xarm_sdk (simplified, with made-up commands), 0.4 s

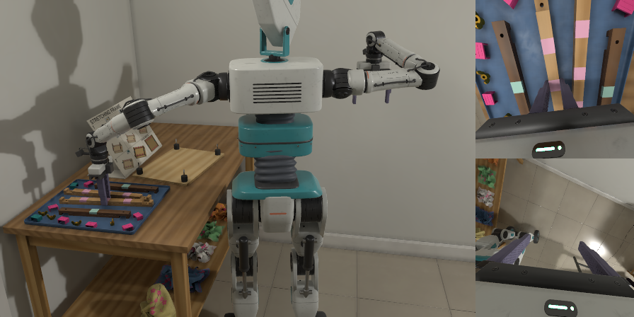R 310 -429 1076, 0 0 -100, 0 -100 0, 128. L 7 671 781, 0 0 -100, 99 -12 0, 26. Base. Camera -1666 120 1623, 93 1 -38, 0 -100 -3
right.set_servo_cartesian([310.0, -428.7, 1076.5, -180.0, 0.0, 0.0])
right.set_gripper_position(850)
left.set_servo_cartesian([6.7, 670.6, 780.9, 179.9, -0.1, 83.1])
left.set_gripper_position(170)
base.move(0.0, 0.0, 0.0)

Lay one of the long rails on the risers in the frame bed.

left.set_servo_cartesian([7.9, 669.8, 805.1, 179.9, -0.1, 82.8])
left.set_gripper_position(0)
base.move(-0.1, 0.0, 0.0)
